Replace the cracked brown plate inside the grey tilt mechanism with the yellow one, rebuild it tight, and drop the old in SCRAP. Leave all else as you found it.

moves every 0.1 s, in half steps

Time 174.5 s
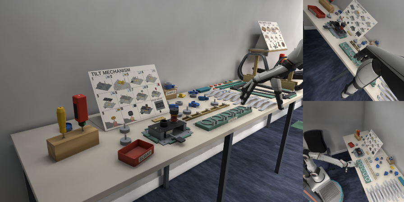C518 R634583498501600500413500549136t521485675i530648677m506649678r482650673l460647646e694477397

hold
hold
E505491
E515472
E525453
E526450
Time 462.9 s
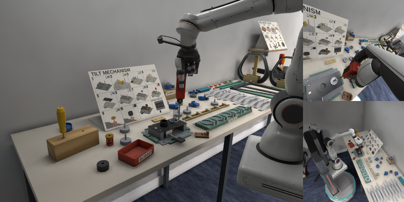C518 R535561501498600500518501598035t515540676i534595677m509598679r486561580l469560572e629477431

R502518499t509537488m499479492
hold
R502518499
R503520500
hold
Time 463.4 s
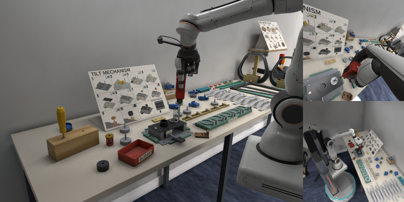C518 R535561501498600500518501598035t517540676i534595677m510598678r486561580l469560572e629477431

hold
hold
R502520499
hold
hold
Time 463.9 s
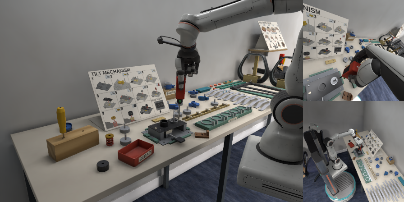C518 R535562501497600500518501598035t517540676i534595677m510598678r486561580l469560572e629477431

hold
hold
R502520499
hold
hold
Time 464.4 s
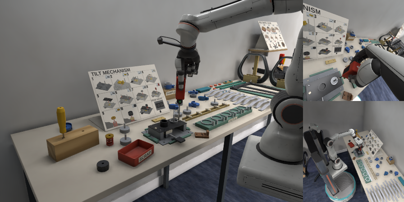C518 R535562501498600500518501598035t517540676i534595677m510598678r486561580l469560572e629477431

hold
hold
R502520499
hold
hold
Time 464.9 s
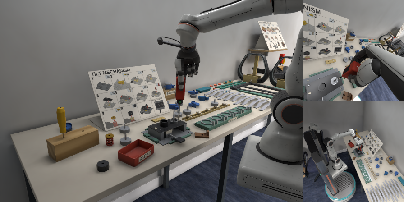C518 R535562501498600500518501598035t517540676i534595677m510598678r486561580l469560572e629477431

R503518497
hold
hold
hold
hold
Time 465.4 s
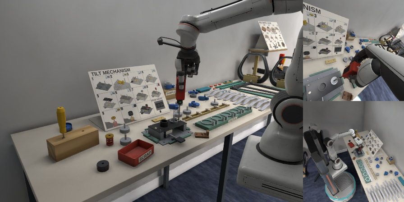C518 R535563501498600500518501598035t514540676i534594677m510599679r486561580l469560572e629477431

Rt512537487m498478492
Rt517537488i498488497m497476492
Rt521537488m497476491
hold
Rt522538487
hold
Rt524538487
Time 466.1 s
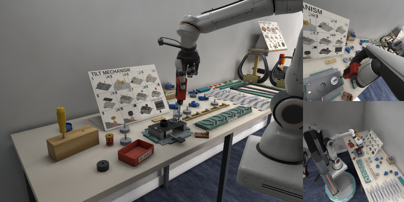C518 R535563501498600500516500599034t509540675i534591677m511600678r486561580l469560572e630477431

hold
R503512500
R503508500t525538487i497488496m496475491
R502502499499504498500
R502496499500500500500t526539486
R503492500500498500500
R503488500500496500500
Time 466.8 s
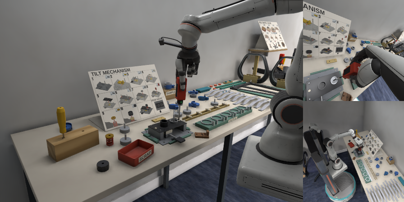C518 R535562501498600500512500599035t512540676i533593677m510600679r486561580l469560572e631478430

R503482500t525539486i498486496
R501476502500504500500
R501474502t511537487m498478491
R501472502
R501472502501506502500
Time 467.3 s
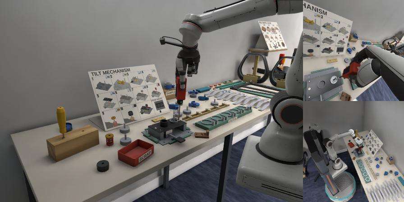C518 R535562501498600499509501600036t513539676i534593677m510599679r486561580l469560572e632478429

hold
hold
hold
hold
R501474502500496500500
R501474502500490500500
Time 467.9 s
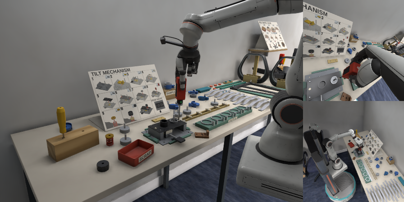C518 R535562501497600499506501600036t514539676i533594678m509599679r486561580l469560572e633478429

R503474500502490499500
R502478499502490499500
hold
Rt505537487i498483495m500480493
hold
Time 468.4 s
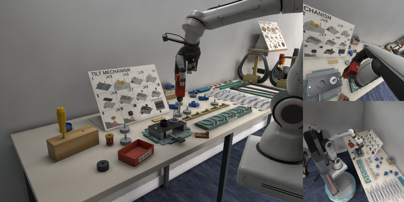C518 R535558501498600500500500600036t518539676i533595678m509598678r486561580l469560572e635478428

hold
hold
hold
R503498500t504537487
hold
R503498500
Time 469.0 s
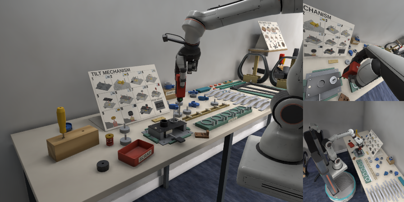C518 R535559501498600500501500600036t517540676i533595678m510598679r486561580l469560572e635478428

hold
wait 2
R502490499500498500500t503537487
R502478499
R503454500498494501500
R500436500498490501500
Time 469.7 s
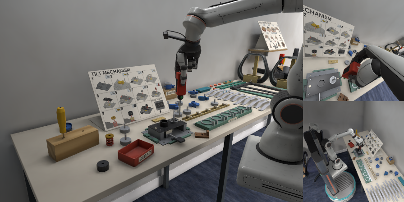C518 R535555501498600499498501600035t516540676i533595677m510598679r486561580l469560572e636478428

R493420498500488500500
R484420493502486499500
R465434485500484500500
R444460475500484500500
R420488467500484500500
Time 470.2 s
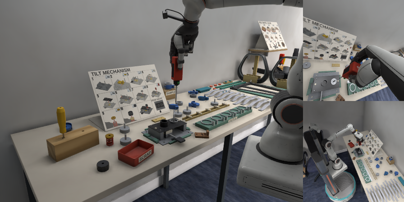C518 R528537497498600500485500599035t515540676i533594677m510598679r486561580l469560572e635478429

R403504460500482500500
R399512458498482501500
R397512455500484503500
R400512455500484503500
R397514455500482503500
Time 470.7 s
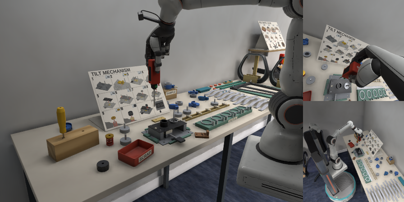C518 R500540486499600500470500595035t515540676i533594677m510598679r486561580l469560572e616478434

R398514456498482504500
R397512455498482504500
R398512456499484506500
R398512456499484506500
R398512456500482503500
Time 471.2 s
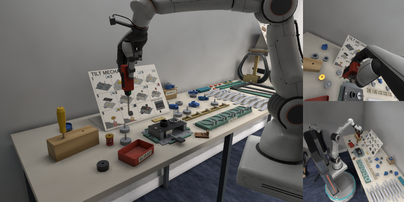C518 R472544474499600499455500589035t515540676i533594677m510598679r486561580l469560572e595482436

R397510455500482503500
R398512456498484504500
R398512456499482506500
R399512458499482506500
R407510461499484506500
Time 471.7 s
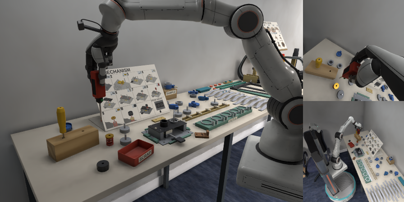C518 R444548462499600499441500581035t515540676i533594677m510598679r486561580l469560572e571495435

R422510467498488504500
R443510477500490503500
R464506488
R483502495
R497496500498498504500
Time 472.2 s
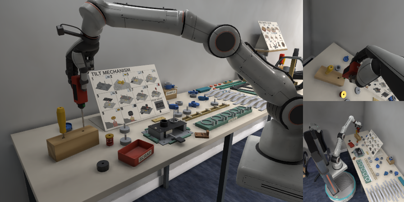C518 R429552456499600499435500576035t515540676i533594677m510598679r486561580l469560572e557508433

hold
R504494502500500503500
hold
hold
hold
hold
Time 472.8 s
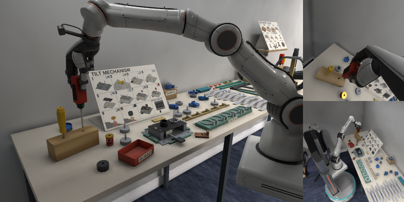C518 R429552455497600498435499576035t515540676i533594677m510598679r486561580l469560572e558507433

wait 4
R504492502
hold
Rt504536487i499484495m498479491
hold
hold
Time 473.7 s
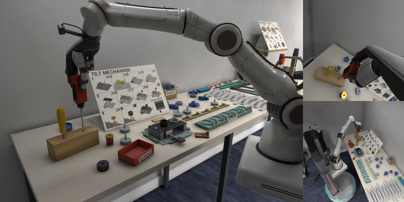C518 R429551456497600498435499576035t515540676i534594677m509598679r486561580l469560572e558507433

R503498500500502500500
R503502500500504500500
R502508499503504500500
R502512499503506500500
R502516499
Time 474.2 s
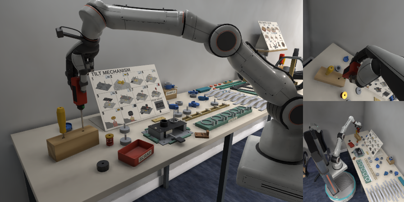C518 R429554455497600500437499578035t515540676i534594677m509598679r486561580l469560572e557508433

R503520500503504500500
R504526502
R503534500500500500500
R504540502
R504544502
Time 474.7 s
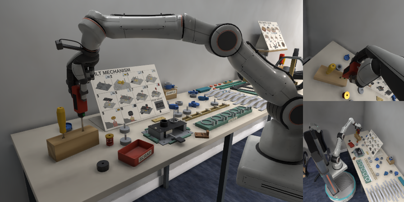C518 R429563455498600501438498579035t515540676i534594677m509598679r486561580l469560572e558507432

R504538502
R504530502
R503516500
R503504500
R503498500
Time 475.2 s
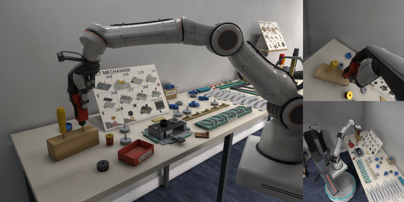C518 R429571455498600501438498579035t515540676i534594677m509598679r486561580l469560572e558507432

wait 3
Rt506536488i498485496
hold
hold
R504496502t503519495i499492498m499489496
Rt499500500i500499500m500499500
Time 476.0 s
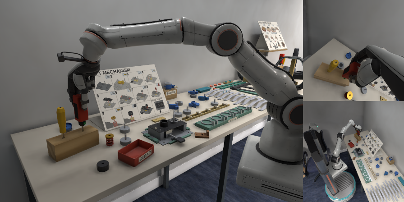C518 R429571455498600501438498579036t515539676i534594677m509598679r486561580l469560572e558507432

Rt499499500i500501500m500501500
R503494500t500499500i500502500m500502500
Rt500500499i500502500m500502500
Rt500498500i500503500m500502500
Rt503490500i500508500m500507499r500500504l501497503
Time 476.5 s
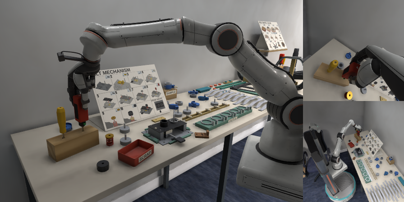C518 R429570455498600501438498579042t514536676i534597678m509601679r486561580l469560572e558507432

Rt505488500i500511500m500508499r500499506l500498504
Rt505492500i499508500m500505499r500495507l501497508
Rt503497500i499503500r500497508l500500505
R503496500t502500501m500499500r500501505l501499503
Rr500501505l500500502
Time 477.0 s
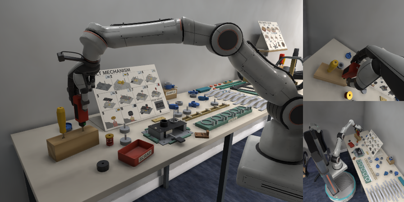C518 R429570455498600501438498579061t520525676i533607678m509608678r486557590l469557580e558507432

R503494500t501500500l500500502
R504490502l501500502
R504478502r500499502l501500502
R503468500l501500502
R503456500l500499502
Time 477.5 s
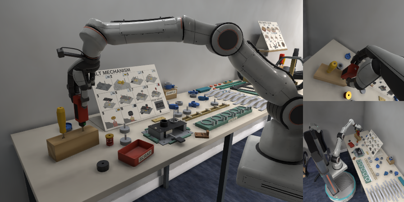C518 R429566455497600501438498579061t521526676i533607678m509608678r486557594l470556583e558507432

R503452500
R503450500
R503458500
R503472500l501500500
R504482502
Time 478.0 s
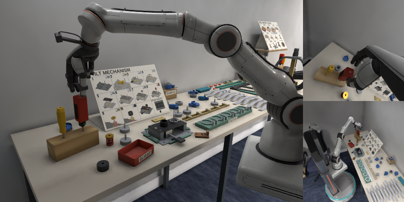C518 R429556455498600501438498579061t521526676i533607678m509608678r486557594l469555584e557508432

R504490502
hold
hold
hold
R503496500
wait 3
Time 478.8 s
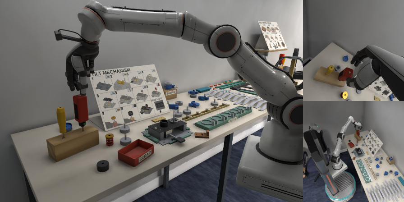C518 R429555455498600501438498579061t521526676i533607678m509608678r486557594l470555584e557508432

R503486500t500505500i500496500m500495499
R504474502500502500500m500495499
R507460502500504500500i500496500m500495500
R511456501500506500500t500499500i500501500m500501500
R525468503500506500500t501508499i500497500m499497500r500500498l500500499
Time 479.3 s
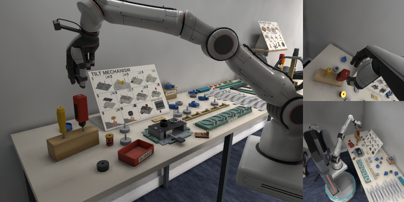C518 R430547455497600501441498581053t521530676i533603678m509603678r486557594l470555584e555510432

R539490504499506498500t500501500i500499500m500498500r500500499l500500501
R548516505499508498500t501507499i500497500m500496499l500500499
R552540504499508498500t501519496i499490498m500490497r500501497l500501497
R559558504502506499500t500502500i500499500m500499500r500501500l501500500
R569568506502508499500t499493502m500503502r500500501
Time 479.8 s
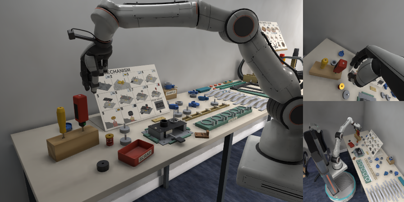C518 R444556457498600501446498584034t522542675i533597677m509596676r486557592l470556583e568497432

R569576506499508498500m500506502l500500502
R559580506499508498500t500494501l500500501
R546586506500508497500
R531594503500508497500
R517596502500508497500
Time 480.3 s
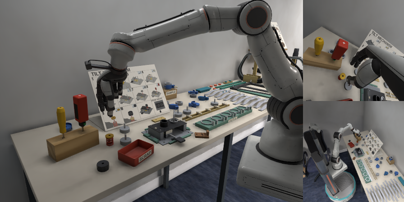C518 R456580458499600500453499588047t521532677i533600678m509601678r486557593l470555585e577491432

R508600501500508497500
R506592501499508498500
R503576500500506500500
R503550500
R503528500500502500500
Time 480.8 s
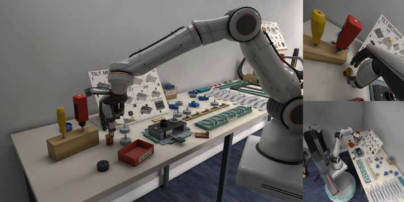C518 R456601458500600500457500590047t521532677i533600678m509601678r486557593l470555585e570496432

R503514500
hold
R503498500
hold
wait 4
R501500502
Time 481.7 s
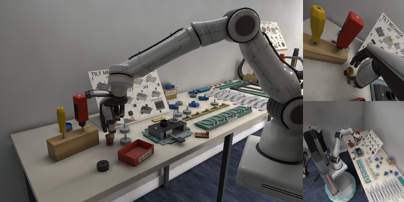C518 R456602458500600500458500591047t521532677i533600678m509601678r486557593l470555585e569497432

R503502503
R503508503
R503514503
R501520504
R501520504501500502500
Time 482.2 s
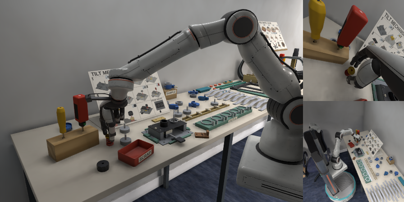C518 R456606459501600500458500591047t521532677i533600678m509601678r486557593l470555585e568498432

R501520502
R503516500
R503512500500500500500
R503506500
R503502500
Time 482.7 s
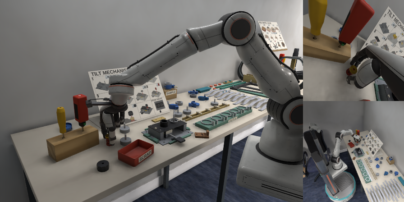C518 R456610459500600501458500591047t521532677i533600678m509601678r486557593l470555585e566499432

hold
hold
Rt500504500i500499500m500498500
Rt500506500i500497500m500495500
Rt500506500
Rt500505500i500497500m500495500
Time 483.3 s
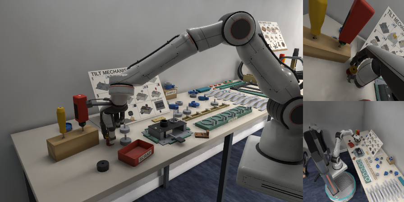C518 R456610459500600501458500591037t522538677i533597678m509596678r486557593l470555585e566499432

Rt500504500i500497500m500495500
Rt500504500i500497500m500495500
Rt500504500i500497500m500495500
Rt500499500i500497500m500495500
Ri500497500m500495500
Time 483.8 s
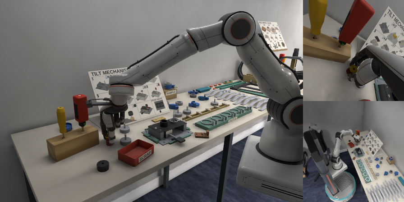C518 R456610459500600501458500591028t522541677i533593678m509589678r486557593l470555585e566499432

Ri500497501m500501500
Ri500497501m500502500
Ri500496500
Ri500494500
Rt500502500i500498500m500499500
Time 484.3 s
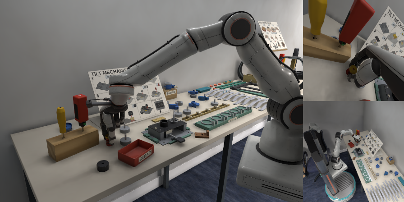C518 R456610459500600501458500591028t521540677i534588679m509590678r486557593l470555585e566499432

Rt500507499i500497499m500497499r500500499l500500499
Rt501510497i500497498m500496498r500500496l501500496
Rt501509498l501501496
R503496500t501508498i499494498m500497499r500500496l501501496
R503492500r500500496l501501496
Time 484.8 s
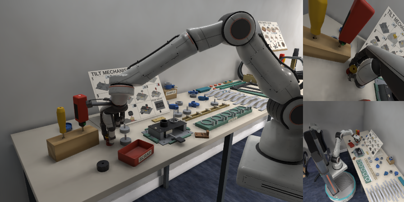C518 R456610459500600501458500591024t521543676i534589678m509587677r486557589l470556580e566499432

R501488502r500500496
R501484502r500501496l500501497
R503484500r500501496l500501497
R502484499
R500488500t502507499r499501496l500501497
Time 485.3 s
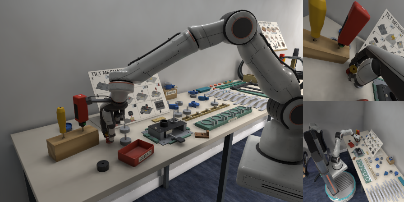C518 R456607458500600501458500591024t521543676i534589678m509587677r486558583l470558575e567498432

R501490502
Rt502509498i499493498m500497499r499502498l500501498
Rt502511497i499492498r500502499l500501499
Rm500497499r500502499
Ri498492498r500502499
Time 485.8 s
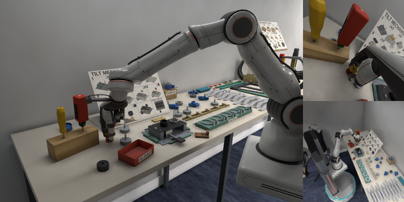C518 R456606459500600501458500591023t522543676i534588678m509587677r486560580l469559573e567498432

Rm500496499
hold
hold
R503486500
R506474501500502500500
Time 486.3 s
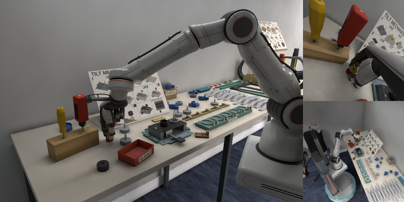C518 R456605459500600501458500591023t522543676i534588678m509586677r486561580l469559572e568498432

R514460504500504500500
R526454513500506500500
R544448523500508500500
R562452532500508500500
R577458538502508499500
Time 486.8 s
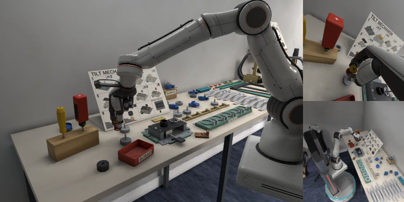C518 R467593464500600501463499593023t522543676i534588678m509586677r486561580l469559572e577491433

R585466542500508497500
R592470544500510497500
R593472546500510497500
R593472546500510497500
R590470545500508497500
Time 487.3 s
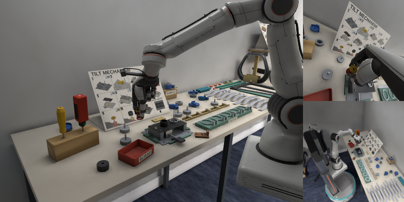C518 R491586476501600501471499596023t522543676i534588678m509586677r486561580l469559572e597482435

R590470545502508499500
R592470544502510499500
R593470546500510497500
R590470545500510497500
R588474545502508496500
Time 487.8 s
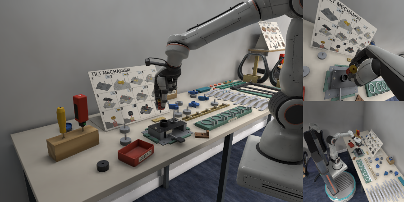C518 R515578487500600501479499598023t522543676i534588678m509586677r486561580l469559572e618477434

R582476542502508496500
R568482533500508497500
R550488524
R531494516
R515498509502502499500
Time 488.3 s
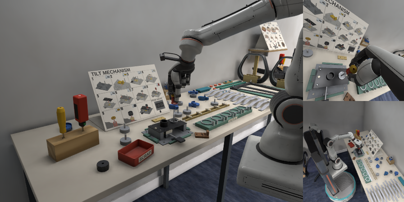C518 R529575494501600501483499599023t522543676i534588678m509586677r486561580l469559572e630477431

hold
hold
hold
hold
hold
R503498500
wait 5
R500500500
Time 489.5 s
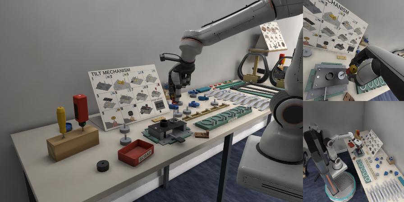C518 R529575494502600501484499599023t522543676i534588678m509586677r486561580l469559572e630477431

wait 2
R500498500
hold
R500500500
R501504502
R501510502
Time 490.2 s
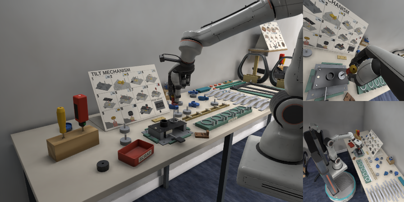C518 R529576495502600501484499599023t522543676i534588678m509586677r486561580l469559572e630477431

R501522502
R502532499
R502538499
R502542499
R502542499
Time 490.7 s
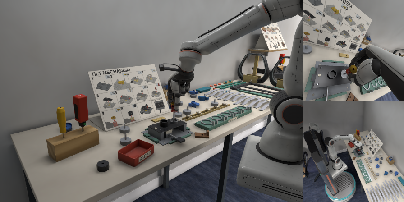C518 R529586494502600501484499599023t522543676i534588678m509586677r486561580l469559572e626477432

R502538499
R500526500
R501516502
R503510503
R504506502
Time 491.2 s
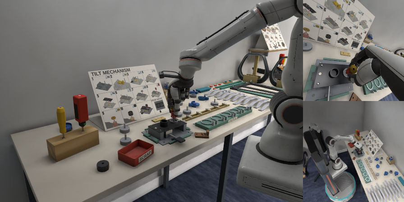C518 R529593495502600501484499599023t522543676i534588678m509586677r486561580l469559572e622477433

R503506503
R503506503
R501506502
R502504499
hold
